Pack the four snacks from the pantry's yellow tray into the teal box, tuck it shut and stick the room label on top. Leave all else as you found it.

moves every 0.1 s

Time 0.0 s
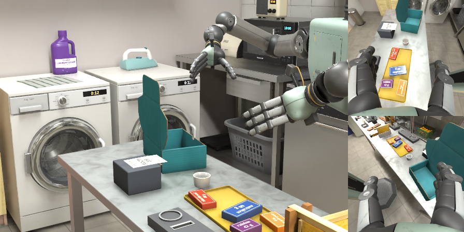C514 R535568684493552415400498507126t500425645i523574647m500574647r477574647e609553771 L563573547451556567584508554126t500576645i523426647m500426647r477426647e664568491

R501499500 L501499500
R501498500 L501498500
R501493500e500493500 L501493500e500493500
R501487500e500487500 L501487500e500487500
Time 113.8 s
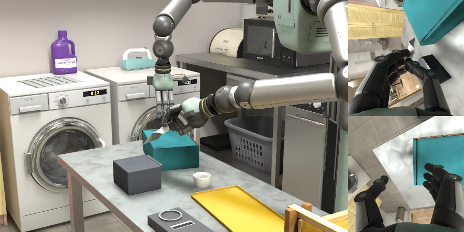C514 R489603698497599510521510403080t500450645i523548647m500548647r477548647e520494748 L498594620431545557531589467000t500506644i523498645m500492646r477498645e610548537

L511497507499521498500
L511497507499521498500
L510496508499520498500
L510496509499520498500
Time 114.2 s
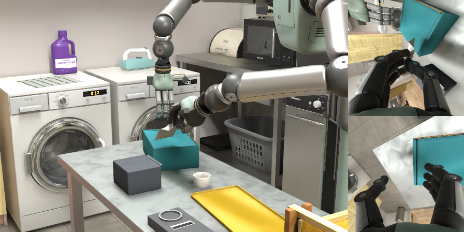C514 R489603698497599510521510403080t500450645i523548647m500548647r477548647e520494748 L502593623453547574522588458000t500506644i523498645m500492646r477498645e603544535

L509497513499520498500
L506497519499520498500
L498497533499516498500
L491496546499511499500
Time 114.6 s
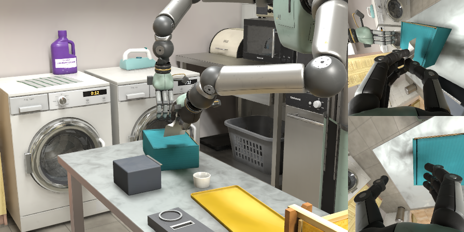C514 R489603697497599510521510403080t500450645i523548647m500548647r477548647e520494748 L504592632476549584512587452000t500506644i523498645m500492646r477498645e589545539

L487497552499506499500
L485499552
L487507546i500501500m500509496r500501500
L490516536499499500500
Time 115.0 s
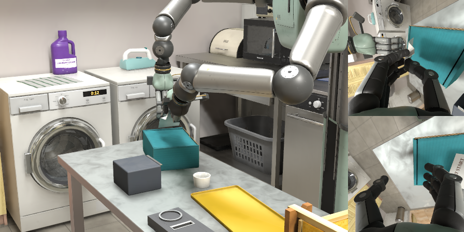C514 R489603698497599510521510403080t500450645i523548647m500548647r477548647e520494748 L498593653481550584510587451000t500506644i523498645m500492646r477498645e575552553

L495522519497499500500
R502500498 L500523503495500500500
R504507488 L503523493493500499500
R506514478 L503520489492499498500
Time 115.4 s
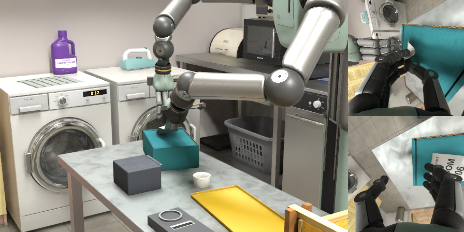C514 R490604696497599510521510403080t500450645i523548647m500548647r477548647e519495746 L497604657482556581511583445000t500506644i523499645m500492646r477499645e572555558

R506521476 L503518489492500498500
R506524479 L502516491493500499500
R504523488 L502509496495500499500
R502517497500499501500 L502503499
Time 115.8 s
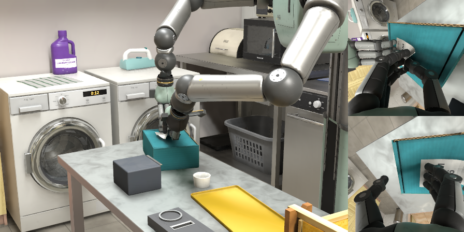C514 R492614687497599510521510403080t500450645i523548647m500548647r477548647e518503737 L497610653483564575513577438000t500506644i523499645m500492646r477499645e571554558

R501509501 L502500501m500510496r500501500
Rm500501500
hold
Lt500497499
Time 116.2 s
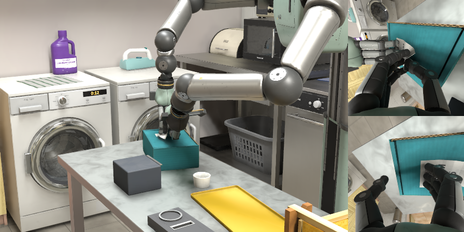C514 R492615687496600508522509403079t500450645i523548647m500547646r477548646e518504738 L498610653483564575513577437000t500505644i523499645m500491646r477499645e571554558

Rm500502500 Lt500498499m500508497
R502503502r500501501 L501498503500500500500t500499500m500503499
L501495505t500501500m500499500r500499500
L500494506i500499500
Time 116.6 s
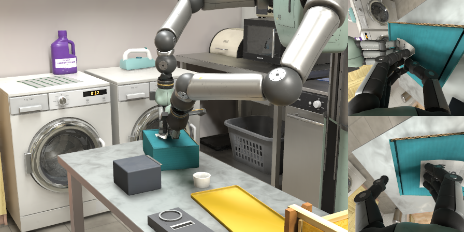C514 R492615687496600508522509403079t500450645i523548647m500547646r477548646e518504738 L497609654482564575514577437000t500506644i523499645m500491647r477499645e571554558

L501494502t500501500i500498500m500499500r500498500
Rm500502500 L505496484t500502500m500499500r500498500
L509498464t500504500i500496500m500497500r500496500
L509498458497500499500t500507499i500491501m500493500r500491501
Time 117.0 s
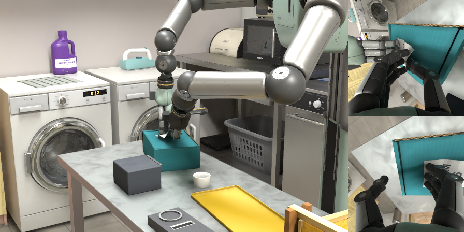C514 R492615687496600508522508403081t500450645i523550646m500549646r477550646e518503738 L499608648483564574514576437002t500509645i523497645m500489647r477497645e574552554

R502503502i500498500 L509498460493500499500t500511499i500487501m500490500r500487501
Rm500499500r500498501 L509500463491500498500t500510500i500488501r500488501
L509504465490500497500m500496500
Ri500499500 L506517473492500498500i500495501r500495501
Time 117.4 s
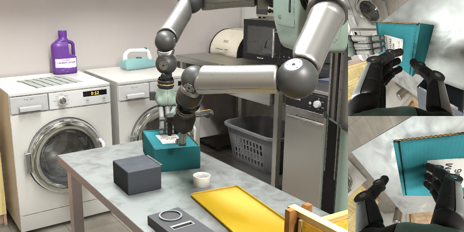C514 R492615686496600508522509403080t500451645i523548646m500549646r477549646e518504738 L503609630485573566516568428020t500518645i523485646m500480647r477484646e577546546

Rr500498501 L503530487495500499500m500502500
L501534500
Ri500501500 L499530507499500500500
Rr500497501 L500518507e495505507
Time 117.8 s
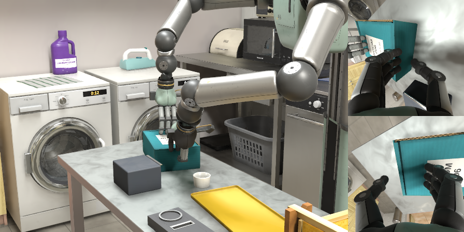C514 R492615686496600508522509403080t500450645i523548646m500548646r477549647e518503738 L504621627486576563517565425020t500520645i523482647m500482647r477483646e577549548

hold
Lm500499500
Rr500501500
R502503501 L501499502r500498501
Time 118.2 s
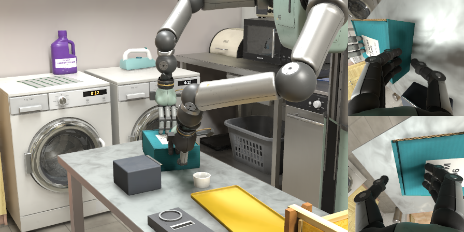C514 R492615686496600508522509403080t500450645i523548646m500548646r477546647e518504738 L503624628485576563516564425019t500520645i523482647m500483646r477483646e577549549

R503503493502499499500 L503499501500499500500m500498500r500497501
R504502483502497499500r500502500 L505499499500497500500
R507502476r500504501e498502473
R508502475r500506501e499502474 L502498499
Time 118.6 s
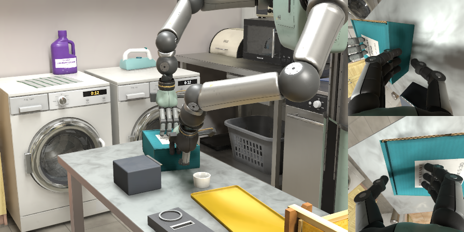C514 R493615679496600509524510403079t500450645i523547646m500546646r477543646e517504732 L504624628484576562518565426021t500520645i523482647m500481646r477481647e579549547

R508502475m500502500r500507501e500504475 Lm500501500r500500499
R509503474m500503501r500508501e500506472 Lm500501500
R509503475r500509501 Lr500501500
R509503475r500511500
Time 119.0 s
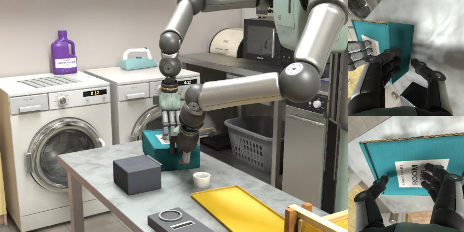C514 R496615668496599509524510403079t500450645i523548646m500546647r477544647e517505723 L505624628483576562518564426020t500520645i523482647m500482646r477482646e579549547

R508503476r500511500
R507503479m500504500r500511500
R506503488r500510500 L500500501
Rm500505500
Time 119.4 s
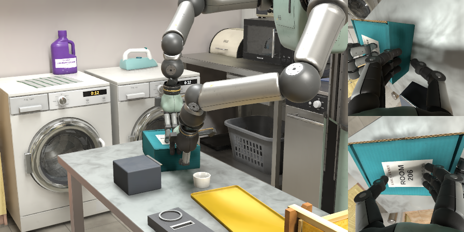C514 R497615661496599509524510403080t500450645i523548646m500547647r477547647e518506716 L504624627483576562518565426020t500520645i523482647m500482646r477482647e579549547

Rr500509500
Rm500504500
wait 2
Rr500509499
L501500501
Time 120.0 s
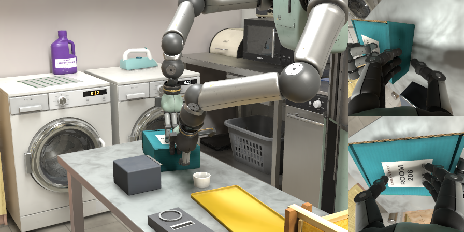C514 R497615661496600509524510403081t500450645i523548646m500549647r477549647e518506716 L504624627483576562518565426020t500520645i523482647m500482646r477482647e579549547

hold
Rr500505500
Rm500503500r500502500 Li500499500
Rr500501501
R503496501r500500501 L503493494499499500500t500504500i500495500m500496500r500496500
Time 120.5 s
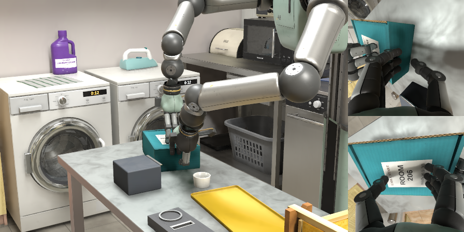C514 R497615661496600509524510403080t500451645i523548646m500548647r477553646e518506715 L505624627483576562518565426020t500520645i523482646m500482646r477482647e579549547

R503483502500500500500r500499501 L507480482t500507500i500490500m500492500r500492500
R503471509497501499500m500499500r500496500 L513467476499497500500t500510500i500489500m500490500r500490500
R506466519491503498500m500498500r500495500 L519457480497495499500t500512500i500489500m500488500r500488500
R509469528487504497500r500495500e502484564 L522452487496493499500t500512500i500490500m500488500r500488500
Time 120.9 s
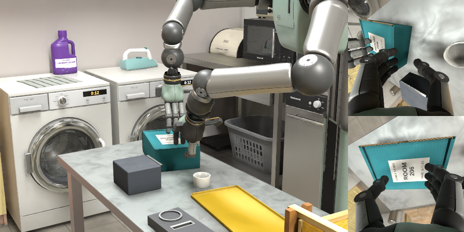C514 R499605664498600503522503403082t500451645i523548646m500550647r477551647e517501727 L509611618481578560522563425038t500528645i523472647m500473646r477473647e586542538

R509473533485504497500e507488569 L521450491496492499500t500513500i500489500m500488500r500488500
R508475533484505497500m500499500e514493571 L519453491497492498500t500513500i500489500m500488500r500488500
R509477532483505497500 L516461491497494498500t500513500i500488500m500488500r500488500
R509478530484505496500 L511474494498496499500t500511500i500490500m500490500r500490500
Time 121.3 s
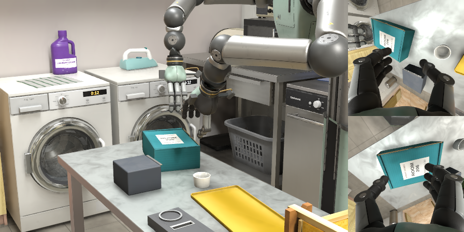C514 R502594678501598479515479403081t500450645i523548646m500549647r477548647e523497758 L517592614476582553532558425065t500542645i523459647m500459646r477459647e592530530

R510480530484505496500 L506489498i500493500
R508482527486504497500
R506486520490503498500
R504491512494502498500
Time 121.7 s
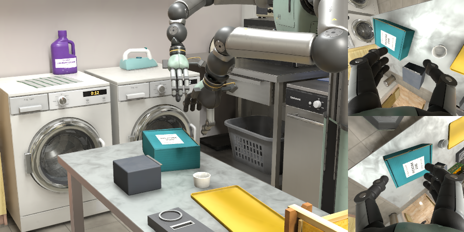C514 R506586688503592460507460409081t500450645i523548646m500548647r477548647e536498780 L519589614476582552533557425078t500549645i523452647m500453646r477453647e593528529

hold
hold
R501500499500500500500
L501499500
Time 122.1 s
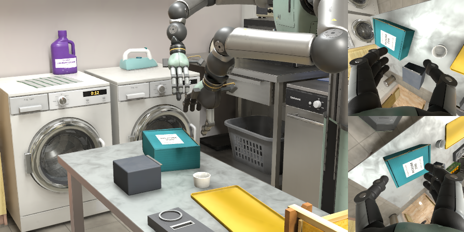C514 R506586689504591458507458410081t500450645i523548646m500548647r477548647e538498782 L519589613476582552533557425079t500549645i523452647m500453646r477453647e593528529

R501499501
hold
R501499502 L501498501
hold
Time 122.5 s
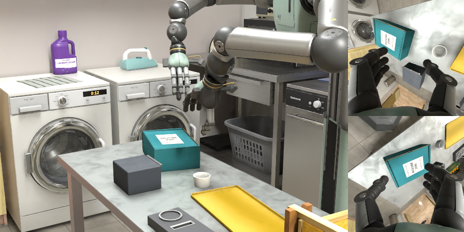C514 R506585689504591458507458410081t500450645i523548646m500548647r477548647e538498782 L519589614476582552533557425079t500549645i523452647m500453646r477453647e593528529

R501499501 L501499500
hold
hold
hold
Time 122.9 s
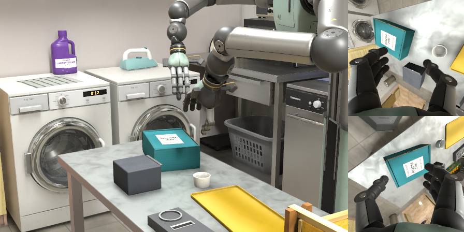C514 R506585689504591458507458410081t500450645i523548646m500548647r477548647e538498782 L519589613476582552533557425079t500549645i523452647m500453646r477453647e593528529

hold
hold
hold
hold
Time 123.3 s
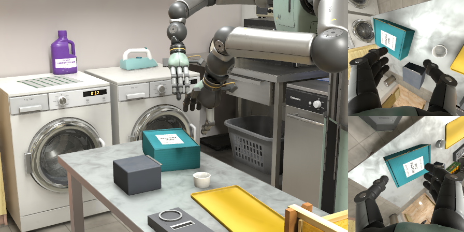C514 R506585689504591458507458410081t500450645i523548646m500548647r477548647e538498782 L519589613476582552533557425079t500549645i523452647m500453646r477453647e593528529

done
